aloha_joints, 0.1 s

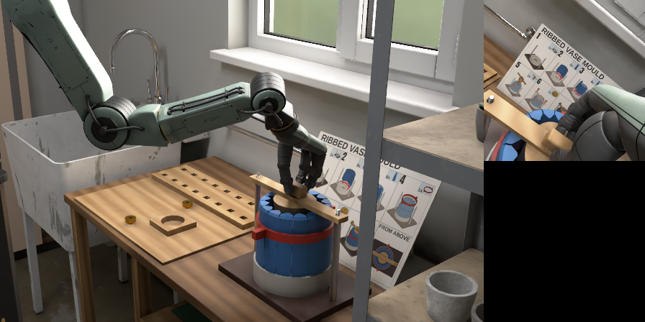R joints 61 22 87 23 -85 -42, 443 -466 254, -6 3 -100, 96 -27 -7, 16, tips 20 37 149, 30 72 150, 7 72 150, -13 52 67. Torso joints 831. Camera -701 -1155 814, 75 56 -35, 59 -80 0
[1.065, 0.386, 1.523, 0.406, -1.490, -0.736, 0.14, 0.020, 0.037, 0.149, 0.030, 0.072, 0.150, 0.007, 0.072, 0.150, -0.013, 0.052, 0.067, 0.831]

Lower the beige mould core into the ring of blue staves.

[1.065, 0.382, 1.517, 0.407, -1.480, -0.742, 0.02, 0.021, 0.060, 0.141, 0.029, 0.061, 0.146, 0.007, 0.059, 0.144, -0.013, 0.052, 0.067, 0.831]
